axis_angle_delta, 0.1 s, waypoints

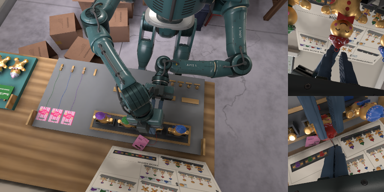R 646 -4 169, 24 31 -92, 0 95 31, 1. L 592 -1 167, 98 1 -18, -1 100 -1, 14. Base. Camera 733 -22 746, -35 -6 -94, -17 98 1

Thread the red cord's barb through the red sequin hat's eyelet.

right position: -0.6 -0.1 0.0; rotation: -0.02 0.99 0.14 0.1; gripper: 0.0
left position: 0.4 0.1 0.0; rotation: 0.88 0.32 -0.35 0.5; gripper: 1.4
base: 0.0 0.0 0.0
